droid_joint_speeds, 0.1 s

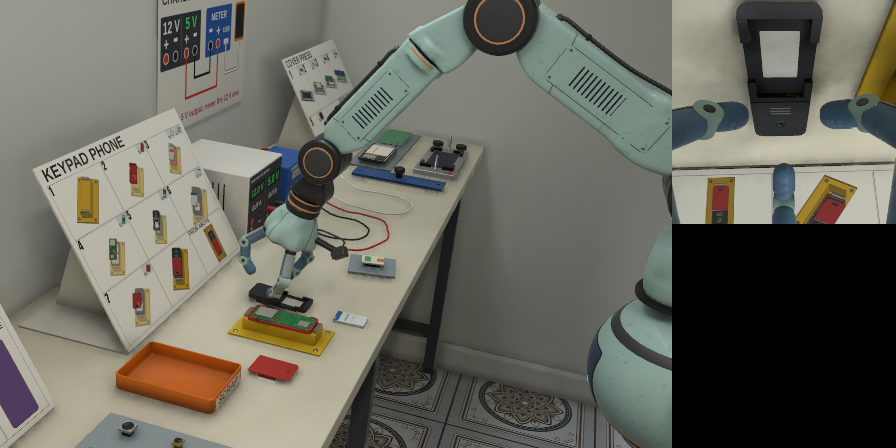R joints -9 46 89 1 19 -60, 611 102 35, 31 7 -95, 34 92 18, 56, tips 0 -36 138, 32 18 138, -31 18 137. Torso joints 284. Base. Camera 17 1185 654, 37 -85 -38, -90 -44 9

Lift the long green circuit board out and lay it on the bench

[-0.30, -0.06, -0.13, -0.31, 0.53, 0.56, 0.67, 0.000, 0.010, -0.015, 0.000, 0.000, 0.000, 0.000, 0.000, 0.000, 0.000, 0.000, 0.000, 0.00]
